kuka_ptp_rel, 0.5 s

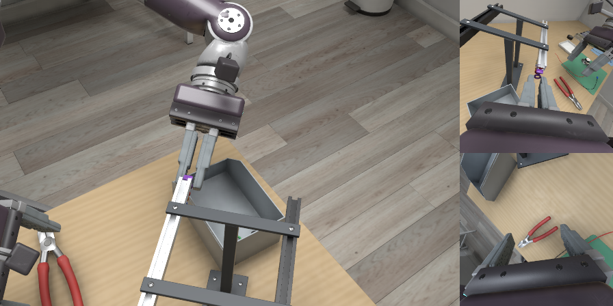R joints 17 30 2 105 36 43 122, 495 -229 934, 21 35 -91, 28 -92 -29, 94. L joints -5 51 37 20 -114 -72 -94, 630 -60 971, 8 -88 -47, -98 -15 11, 12. Torso joints 634. Camera 784 -414 1481, -18 62 -76, 94 33 5

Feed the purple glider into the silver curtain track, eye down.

L: PTP_REL {A1 -0.22, A2 -0.47, A3 0.52, A4 -0.12, A5 0.01, A6 0.64, A7 -1.36}
L: GRIP(3.0)
